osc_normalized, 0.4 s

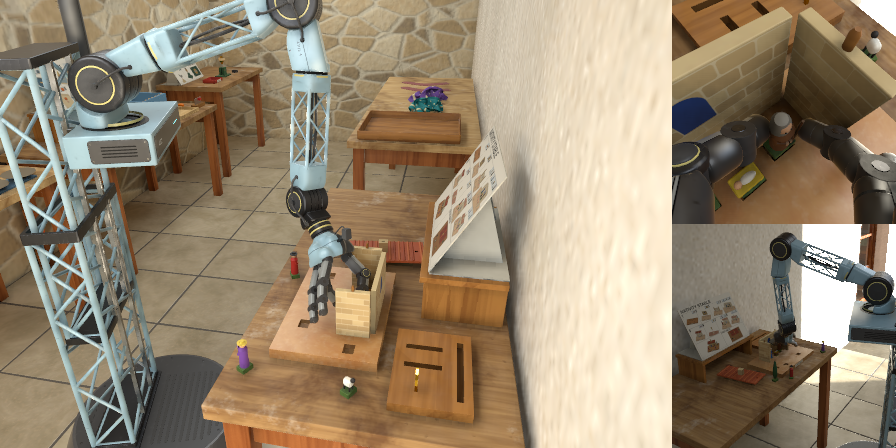R 625 -319 88, 33 -65 -68, -87 -49 5, 22, tips 0 -23 176, 30 103 172, 0 22 178, -30 101 173. Camera 484 -1308 789, 9 89 -45, 99 -11 -2

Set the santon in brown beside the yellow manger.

[-0.006, 0.003, -0.007, 0.003, -0.013, -0.011, 0.90, 0.000, 0.000, 0.000, 0.000, -0.012, 0.006, 0.000, 0.000, 0.000, 0.000, -0.008, 0.002]
